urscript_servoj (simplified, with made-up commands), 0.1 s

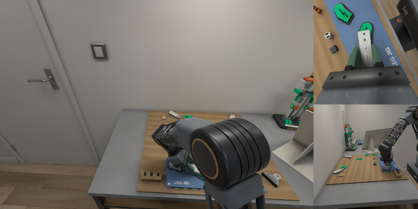R joints -26 22 115 -31 76 -31, 392 54 58, -18 -65 -74, -96 28 -1, 29. Torso joints 356. Base. Camera 28 173 622, 82 6 -57, 7 -100 0
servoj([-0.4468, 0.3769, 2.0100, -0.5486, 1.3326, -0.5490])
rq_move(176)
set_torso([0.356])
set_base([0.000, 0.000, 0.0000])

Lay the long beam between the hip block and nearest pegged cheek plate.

servoj([-0.4469, 0.3831, 2.0118, -0.5500, 1.3235, -0.5444])
rq_move(254)
